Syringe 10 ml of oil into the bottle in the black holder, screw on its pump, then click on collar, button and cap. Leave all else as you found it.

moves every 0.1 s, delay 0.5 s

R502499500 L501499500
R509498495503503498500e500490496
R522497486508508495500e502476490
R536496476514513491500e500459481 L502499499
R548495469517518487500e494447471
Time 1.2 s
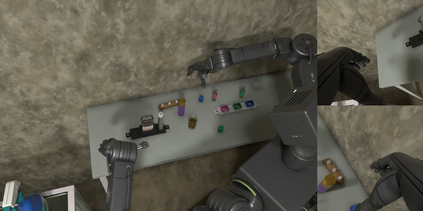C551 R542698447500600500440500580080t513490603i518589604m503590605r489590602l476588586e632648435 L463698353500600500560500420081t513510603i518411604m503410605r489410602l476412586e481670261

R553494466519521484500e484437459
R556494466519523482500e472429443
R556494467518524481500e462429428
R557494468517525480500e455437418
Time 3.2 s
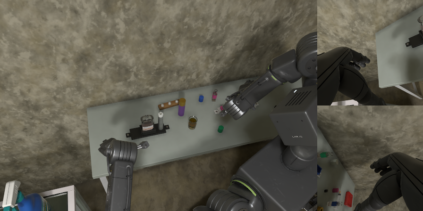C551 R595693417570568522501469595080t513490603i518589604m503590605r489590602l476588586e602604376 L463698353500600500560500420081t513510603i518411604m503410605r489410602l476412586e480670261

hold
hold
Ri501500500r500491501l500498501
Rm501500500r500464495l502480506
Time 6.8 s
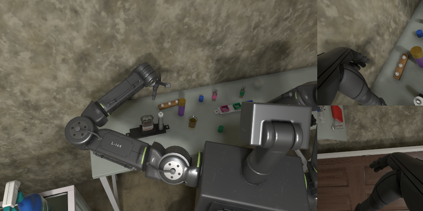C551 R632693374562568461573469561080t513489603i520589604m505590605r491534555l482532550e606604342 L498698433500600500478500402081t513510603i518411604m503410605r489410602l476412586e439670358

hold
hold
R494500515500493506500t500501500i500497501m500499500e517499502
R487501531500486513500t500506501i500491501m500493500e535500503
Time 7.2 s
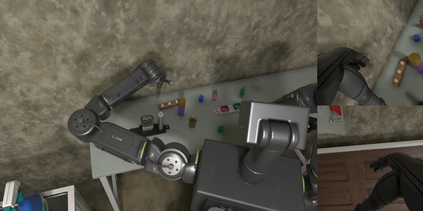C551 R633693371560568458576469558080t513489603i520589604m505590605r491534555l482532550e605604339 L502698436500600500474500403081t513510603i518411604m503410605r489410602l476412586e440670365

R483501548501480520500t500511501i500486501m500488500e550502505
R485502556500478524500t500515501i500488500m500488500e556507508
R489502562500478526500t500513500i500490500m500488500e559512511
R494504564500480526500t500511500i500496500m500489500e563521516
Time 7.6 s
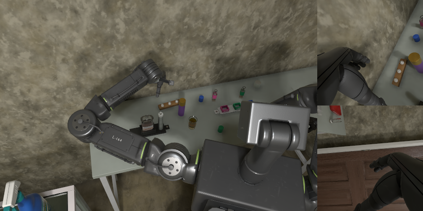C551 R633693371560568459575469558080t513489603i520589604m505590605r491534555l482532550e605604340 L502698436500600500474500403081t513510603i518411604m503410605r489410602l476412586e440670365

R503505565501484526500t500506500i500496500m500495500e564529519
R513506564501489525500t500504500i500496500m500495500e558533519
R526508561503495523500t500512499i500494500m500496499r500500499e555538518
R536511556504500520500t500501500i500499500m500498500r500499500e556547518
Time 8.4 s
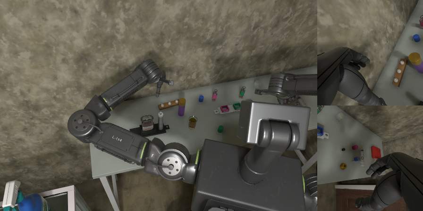C551 R627696410529593477554504584046t513510604i520569606m505569605r491534555l482532550e640613347 L502698436500600500474500403081t513510603i518411604m503410605r489410602l476412586e440670365

R560525525508520505500e522539508
R559528523508521503500e517538510
R558531521508523501500e511537513
R556535519508524499500
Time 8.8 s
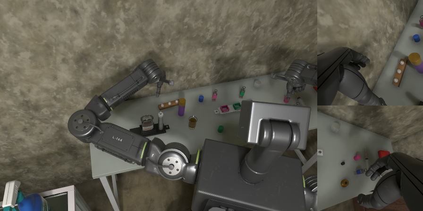C551 R642701428508598481559510580038t513515605i520566605m505566605r492534555l482532550e657629352 L502698436500600500474500403081t513510603i518411604m503410605r489410602l476412586e440670365

R553539519507524498500e499538520
R549543519506524497500e493542524
R543547520505523497500
R538550520504523497500
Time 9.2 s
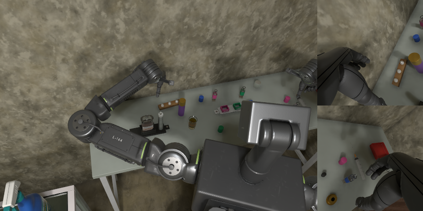C551 R661709437498599489575509566044t513511604i520568606m505568605r492534556l482532550e666642355 L502698436500600500474500403081t513510603i518411604m503410605r489410602l476412586e440670365

R530549520502520497500
R522545518502517498500
R512531512
R505516505501505499500
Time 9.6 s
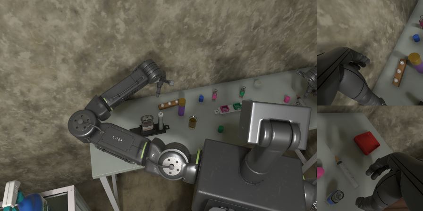C551 R679722445497600497590504543044t513511604i520568606m505568605r492534556l482532550e667655361 L502698436500600500474500403081t513510603i518411604m503410605r489410602l476412586e440670365

hold
R500500498
hold
R500501498t500503500i500497500m500498500
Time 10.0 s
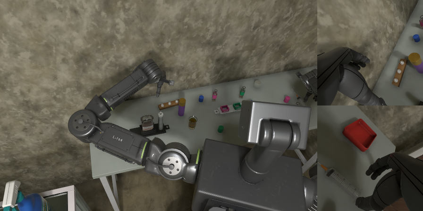C551 R689739452499600499598501521044t513511604i520568606m505568605r492534556l482532550e657672372 L502698436500600500474500403081t513510603i518411604m503410605r489410602l476412586e440670365

R499508498501501499500t500507500m500497500r500500499
R498517498t501522496i499490498m500490498r500500498l501501498
R498523498t500505500i500497500m500498500r500500499l500501500
R499523498t500495500i500501500
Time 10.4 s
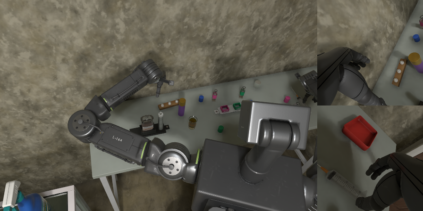C551 R690741452500600499598500519044t513511604i520568606m505568605r492534556l482532550e653678375 L502698436500600500474500403081t513510603i518411604m503410605r489410602l476412586e440671365

R500518498i501504501m500504501r500500501l500500501
R500512498t500493501
R500509497
R500506497
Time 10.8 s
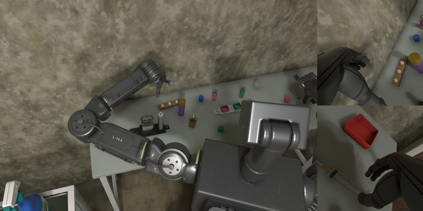C551 R690744453501600500598499518025t513524603i519561605m505562604r492534555l482533549e653679375 L502698436500600500474500403081t513510603i518411604m503410605r489410602l476412586e440670365

R500504498
R500502498
hold
hold
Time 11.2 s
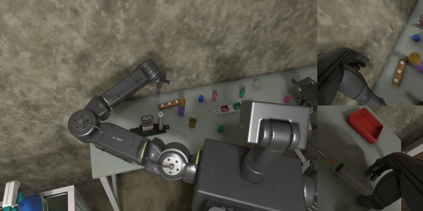C551 R690751453501600500598499518037t513514604i520564606m505565605r492534555l482533550e650685376 L502698436500600500474500403081t513510603i518411604m503410605r489410602l476412586e440670365

hold
R500498498t500506500i500494500m500496500
R500497497500499501500
Rt500506500i500494500m500495500
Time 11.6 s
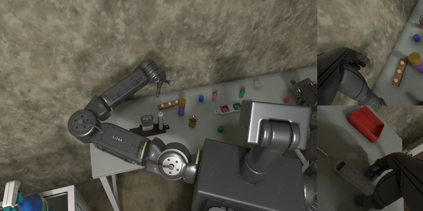C551 R690752453501600500598499518037t512514605i520564606m505565605r492534555l482533550e649686377 L502698436500600500474500403081t513510603i518411604m503410605r489410602l476412586e440670365

R500497497t500505500i500494500m500496500
R500498498500500500500t500505500i500494500m500496500
Rt500505500i500494500m500496500
Rt500504500i500494500m500496501
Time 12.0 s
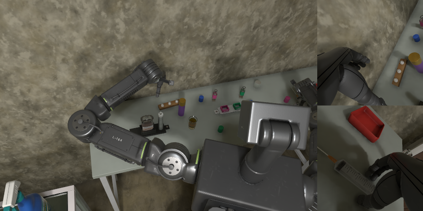C551 R690752453500600500598500518033t513517605i520562606m505563605r492534555l482533550e649686377 L502698436500600500474500403081t513510603i518411604m503410605r489410602l476412586e440670365

Rt500499499i500499499m500496500
Rm500495500
hold
Rt501512498i499493499m500497499r500500499
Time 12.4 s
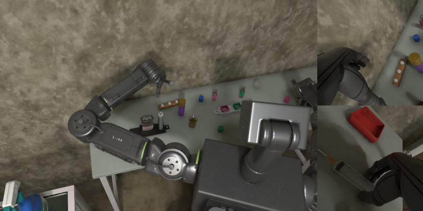C551 R690751452500600500598500519021t513523605i520555606m505558605r492534555l482533550e650685376 L502698436500600500474500403081t513510603i518411604m503410605r489410602l476412586e440670365

Rt502522494i498489497m500494497r500500497l500500498
Rt503527491i498486496m500491495l501500498
Rm499490495
Rt503524491i497486495r500500498l501501498
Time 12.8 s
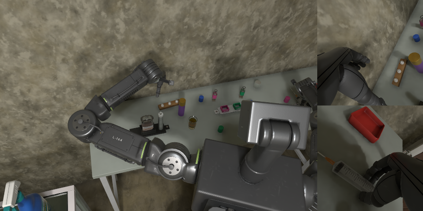C551 R690751453500600500598500519019t512521604i520553605m505553606r492534555l482533550e649686376 L502698436500600500474500403081t513510603i518411604m503410605r489410602l476412586e440670365

Ri497486495r500500498
Rr500500498l500500498
hold
Rr500500498l500500498
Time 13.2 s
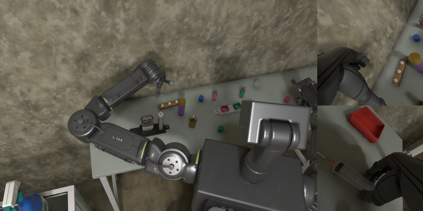C551 R690751453500600500598500519015t512525604i521552606m506553605r492534553l482533548e649686376 L502698436500600500474500403081t513510603i518411604m503410605r489410602l476412586e440670365

hold
hold
Rr500501498l500501498
R500499497
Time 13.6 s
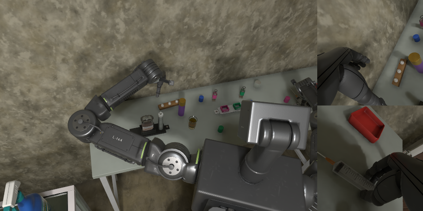C551 R690751453500600500598500519015t512525604i520552606m505553605r492534551l482534546e649685376 L502698436500600500474500403081t513510603i518411604m503410605r489410602l476412586e440670365

hold
R500498496
hold
R500499497r500501499
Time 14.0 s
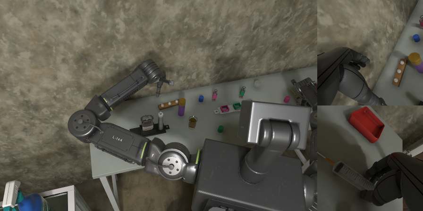C551 R690751453500600500598500519015t512525604i521552606m505553605r492534549l482534545e649686376 L502698436500600500474500403081t513510603i518411604m503410605r489410602l476412586e440670365

hold
hold
hold
Li499500500m500506500r500501500
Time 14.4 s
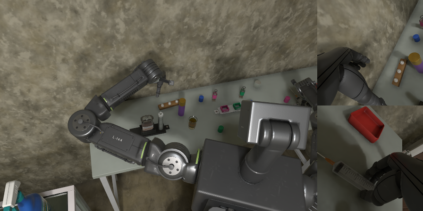C551 R690751452500600500598500519015t512525604i521552606m505553605r492535548l482535543e650685376 L502698436500600500474500403081t513510603i518411604m503410605r489410602l476412586e440670365

Li498500500m500528495r500517501l501507503
Li496500500m501547477r501544490l503531505
Li496500500m502544463r502553464l506551489
Ri497485494m500491496r499501500 Lm502525466r502538456l505546465
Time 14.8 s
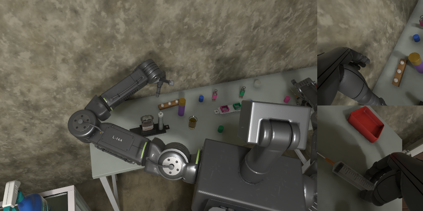C551 R690751452500600500598500519015t512525604i521552606m505553605r492535547l482535543e650685376 L502698436500600500474500403081t513510603i518411604m503410605r489410602l476412586e440670365

Lm502508481r501514467l505524460
Lm500502493l501504475
Lm500500495l500499491
R500497498 Lt500498501i500503501r500499496
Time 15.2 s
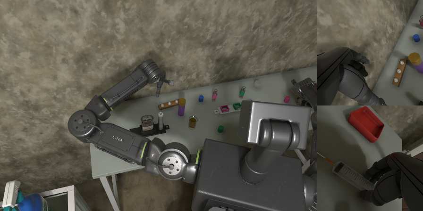C551 R690751452500600500598500519015t512525604i521552606m505553605r492535547l482535543e650685376 L502698436500600500474500403068t513510603i515411604m503449593r490441599l478432591e440670365

R500487498 Lt500492501i500509501
R499474498500499500500 L501498498500501500500t500489501i500512501l500500499
R494464497499491500500 L505495497500506500500t500488501i500510500
R488461496499482499500 L510490495500512500500
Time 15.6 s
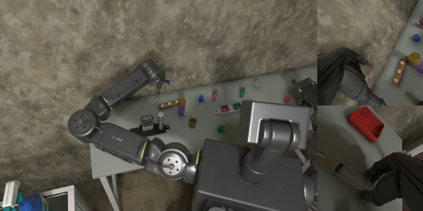C551 R690751452500600500598500519015t512525604i520552606m505553605r491536547l482535543e650685376 L502698436500600500474500403060t513511603i513412604m505464565r491467559l482467552e440670365

R477461494497472499500 L515487493500517500500i500506499
R468463494496466498500 L517485492501519500500t500497498i500503499
R460467494494463497500 L517485493501518500500t500493499i500504500
R455471494493462496500 L516486494500517500500t500501500
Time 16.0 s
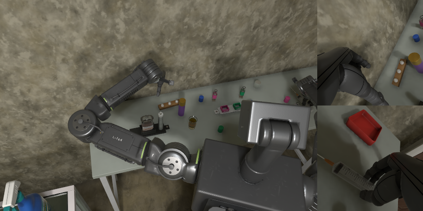C551 R689747452500600500598500519015t512525604i520552606m505553605r491536547l482535543e652682375 L502697436500600500474500404047t513503604i513424607m505463562r491466556l482467550e440670365

R451474493493461494500e508476488 L515487494500516500500t500489500i501515499m500500499r500500499l500500499
R449476493493461493500e503476491 L514488494500515500500t500499500i500502500m500500501r501500500l501500500
R447478492493461491500 L514488494500514500500t500497500i499500500m500500501r501500500l500500501
R445479491494462490500 L513489494500513500500t500500499m500500501r500500501l500500501
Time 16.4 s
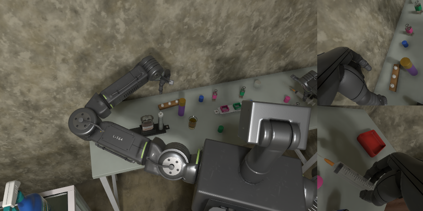C551 R682734451503600497587499549015t512525604i520552605m505553605r491536547l482535543e662669368 L506693434500600500456500410036t513495605i513430605m505463562r491466555l482467550e440669366

R443481491495462489500 L513489495500512499500t500499500
R442483490496463488500e493482500 L513490494500512499500
R441484490497463487500e491483502 L513491494500511500500
R440485488499463486500e489482503 L513492494500511500500
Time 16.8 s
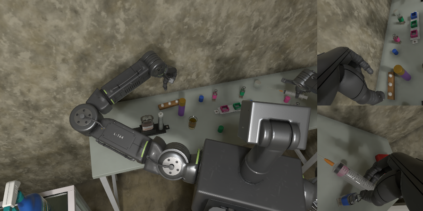C551 R665725449513599492557499582015t512525604i520552605m505553605r491536547l482535543e666660363 L511689433500600500440500420026t513489605i513437605m505463562r492466555l482467550e441666368

R440486488500463486500e488484504 L513492495500511500500
R439487487502463485500e486485505 L514492495500511500500
R439488486504464485500e485486506 L514493494500510500500
R439488485506464485500 L514493494500510500500
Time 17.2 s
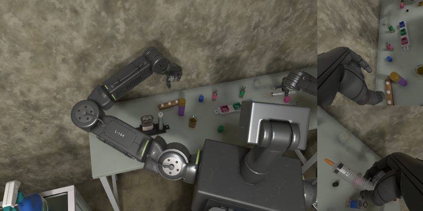C551 R647718446530595496516499599015t512525604i520552605m505553605r491536547l482535543e665653361 L516686431500600500429500430028t513489605i512434605m505463563r492466556l482467551e443663370

R439488484508465485500i497484494m500492497 L513494494500510499500
R438489483510465486500 L513494494500510499500
R438491483512466486500e483494509 L514496494500510500500
R439491482514466487500e483496510 L514496495500510500500e507490507
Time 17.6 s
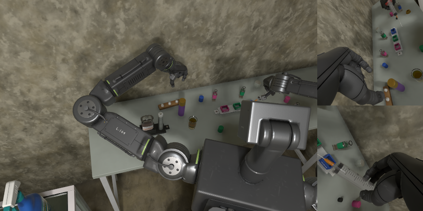C551 R626713443545588513472500596015t512525604i520552605m505553605r491536547l482535543e661647362 L520683430500600500420500440027t513488605i512434605m505463563r492466556l482467551e444660372

R439492482516467488500e483499511 L515496494500510500500
R439492481518467489500e484504513 L515496494500509500500
R439493480520468491500e485510515 L515498494500509500500
R439493480521468492500t505523491 L515499494500509500500
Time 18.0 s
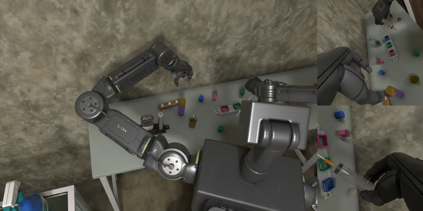C551 R605709439549577541435500576015t512525604i520552606m506553605r491536547l482535543e656643364 L525681428500600500413500450027t513488605i512434605m505463563r492466556l482467551e446658375

R440495479523470494500 L515500494500510500500
R440495479525471495500 L516501494500510500500
R441496478527472498500 L517502493500510500500
R441496478528473499500e487543520 L517503493500509499500
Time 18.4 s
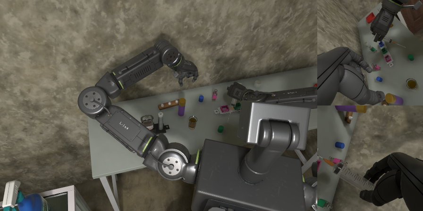C551 R583706435537559572411500546015t512525604i520552606m506553605r491536547l482535543e650642368 L530680426500600500408500460027t513488605i512434605m505463563r492466556l482467551e449655377

R446497479527476501500 L516503493501509499500
R454498481525481503500 L514504494501508500500
R470499487517488503500 L510503496500505500500
hold
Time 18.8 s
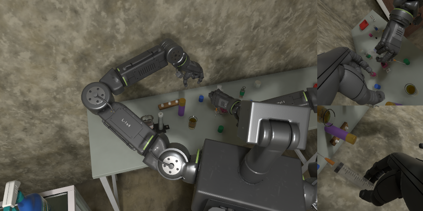C551 R561703429511534593401500512015t513525604i520552606m506553605r491536547l482535543e645648374 L534681425500600500404500471027t513488605i512434605m505463563r492466556l482467551e451653380

hold
Rt503523492i497483493 L501499498
R501499499
hold
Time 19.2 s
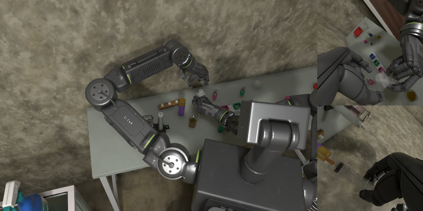C551 R542701422485504599401500485015t513525604i520552606m506553605r491536547l482535543e639662381 L540682423500600500402500481027t513488605i512434605m505463563r492466556l482467551e454652383

hold
R501499500 L501499498
hold
R501499500
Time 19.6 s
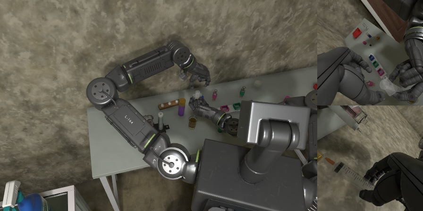C551 R540701421482500598402500482015t512525604i519552606m506553605r491536547l482535543e638666382 L540682423500600500402500482027t513488605i512434605m505463563r492466556l482467551e455652383

hold
L501499498
hold
hold
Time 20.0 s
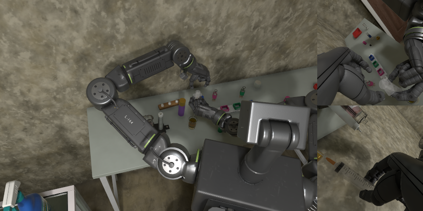C551 R540701422482500598402500482015t512524605i518552606m505553605r491536547l482535543e638666382 L540682423500600500402500482027t513488605i512434605m505463563r492466556l482467551e455652383

R500504497 L500506495t499498500i500502500
R500508496e502515501 L499514493501500501500t500486498i501513498m500500498r500500498l500500499
R500513496e503522501 L499522493t500498500i500502500m500500499r500500499
R500514497e505525500 L500526496t501488498i501511498
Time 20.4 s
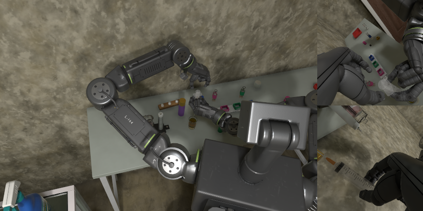C551 R540701422482500598402500482015t512524605i518552606m505553605r491536547l482535543e638666382 L540682423500600500402500482027t513488605i512434605m505463563r492466556l482467551e455652383

R501517498e502523500 L501529498t500504501i500495501m500500501r500500501e497508500
R501518499e503525499 L501531498t500504500e500504501
R501517499t502523492e503525498 L501529498e498505501
R501517498e504524498 L500528498
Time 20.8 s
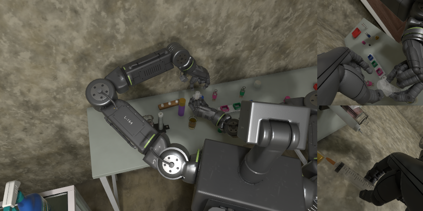C551 R540703421482500598402500482015t512524605i518552606m505553605r491536547l482535543e638667382 L540685422500600500402500482018t513482604i513440605m505463562r492466555l482467550e454653383

R501513498e502518498 L500522498t500501500
R501509499e502513498 L500516499
R500505499e501507499 L501509499
Re500502500
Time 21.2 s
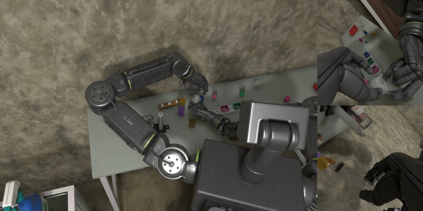C551 R540709421482500598402500482015t512524605i518552606m505553605r491536547l482535543e639675382 L540695421499600500402500482020t513483604i513438606m505463562r492466556l482467550e453655383

hold
hold
hold
hold
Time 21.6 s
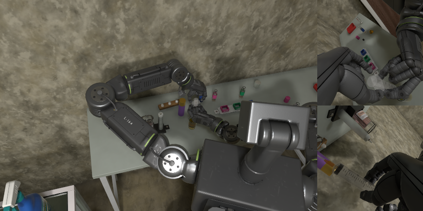C551 R540713421482500598402500482015t511524605i518551605m505553605r491536547l482535543e640682381 L540703421500600500402500482023t513485604i513436606m505463562r492466556l482467550e452658383

hold
R501499498
hold
hold
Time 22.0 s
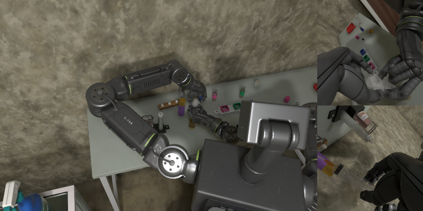C551 R540714421482500598402500482015t511524605i518551605m505553605r491536547l482535543e639683381 L540703421500600500402500482023t513485604i513436606m505463562r492466556l482467550e452658383

R501499498t505523492i499485494m499493498
hold
hold
hold
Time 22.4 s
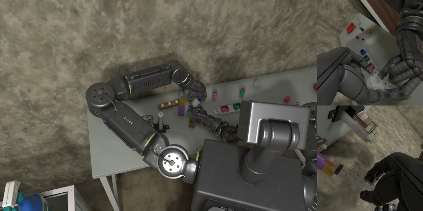C551 R540714421482500598402500482015t511524605i518551605m505553605r491536547l482535543e639683381 L540703421500600500402500482023t513485604i513436606m505463562r492466556l482467550e452658383

L500500498t500495500i500506500
L500500499
Lt500495500i500506500
Lt500496500i500506499
